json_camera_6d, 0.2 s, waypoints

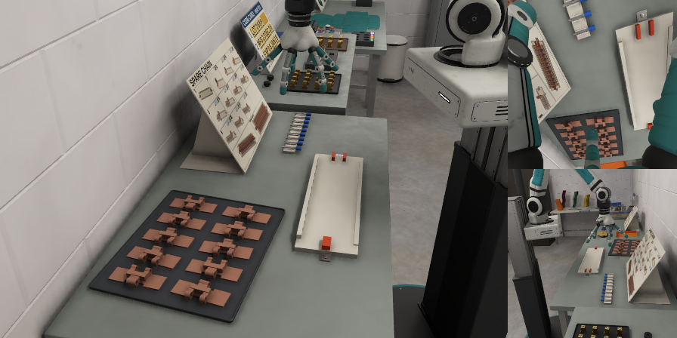R 120 -245 1364, 2 87 50, 11 49 -86, 158, tips 0 -90 147, 113 -37 129, 53 73 147, -53 73 147, -113 -37 129. Base. Camera 703, -2 -87 -50
{"arm": {"position": [0.120, -0.245, 1.364], "rotation": [0.993, -0.072, 0.090, 0.114, 0.494, -0.862], "gripper": 0.158, "thumb": [0.000, -0.090, 0.147], "index": [0.113, -0.037, 0.129], "middle": [0.053, 0.073, 0.147], "ring": [-0.053, 0.073, 0.147], "little": [-0.113, -0.037, 0.129]}, "base": [0.000, 0.000, 0.000]}

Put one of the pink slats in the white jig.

{"arm": {"position": [0.121, -0.227, 1.374], "rotation": [0.993, -0.070, 0.090, 0.113, 0.494, -0.862], "gripper": 0.158, "thumb": [0.000, -0.090, 0.147], "index": [0.113, -0.037, 0.129], "middle": [0.053, 0.073, 0.147], "ring": [-0.053, 0.073, 0.147], "little": [-0.113, -0.037, 0.129]}, "base": [0.000, 0.000, 0.000]}
